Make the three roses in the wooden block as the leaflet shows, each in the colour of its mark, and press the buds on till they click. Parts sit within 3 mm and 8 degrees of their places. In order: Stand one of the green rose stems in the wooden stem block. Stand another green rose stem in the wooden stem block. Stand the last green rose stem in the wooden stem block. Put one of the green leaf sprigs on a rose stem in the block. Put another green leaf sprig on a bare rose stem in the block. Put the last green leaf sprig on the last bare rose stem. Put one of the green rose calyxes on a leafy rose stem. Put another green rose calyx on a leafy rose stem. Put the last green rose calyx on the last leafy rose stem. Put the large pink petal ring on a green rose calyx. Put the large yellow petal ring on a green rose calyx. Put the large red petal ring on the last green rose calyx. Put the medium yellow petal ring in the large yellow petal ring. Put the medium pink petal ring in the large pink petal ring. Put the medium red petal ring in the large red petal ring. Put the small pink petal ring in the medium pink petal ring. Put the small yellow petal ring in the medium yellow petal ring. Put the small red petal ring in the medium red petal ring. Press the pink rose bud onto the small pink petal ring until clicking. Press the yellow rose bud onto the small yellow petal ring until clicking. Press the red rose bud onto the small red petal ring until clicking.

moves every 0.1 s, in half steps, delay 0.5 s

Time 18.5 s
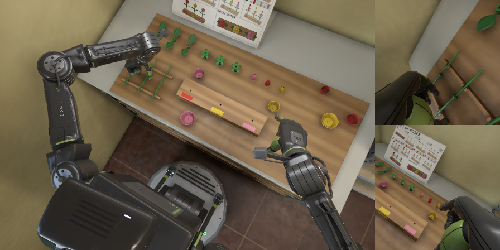C575 R541693280469594512532498595072t515488623i516605624m506544574r490540566l478539560e570671178 L422739358500592460585479452024t515481624i515428625m506456574r490460566l478461560e380664330

R513494490 Lt501491498i501507498m500500499r500500499l500500499
Lt499499501i499496501m500500501r500500501l500500501
Lt500496499i500505499m500500499r500500499l500500499
R496498498 Lt499504501i499496501m500500501r500500501l501500500
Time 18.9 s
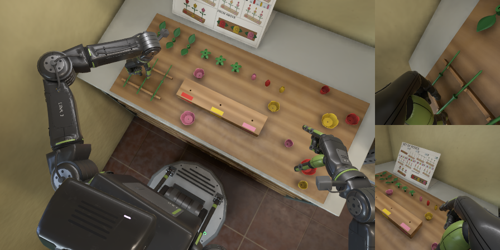C575 R558688271452586518524493597072t515488623i516605624m506544574r490540566l478539560e565671166 L422739358500592460585479452015t515475624i516434625m506456574r490460566l478461560e380664330

Lt500502501
hold
R496498498 L496500500
hold
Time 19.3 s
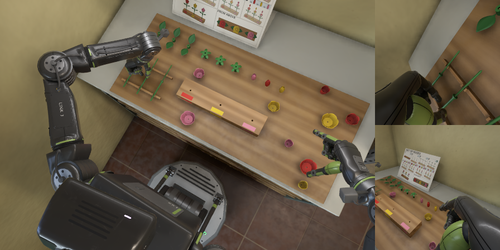C575 R561688269450585518521492597072t515488623i516605624m506544574r490540566l478539560e565671166 L422739358500592460585479452006t515469624i516439625m506456574r490460566l479461560e381664330

R496496498
hold
hold
hold
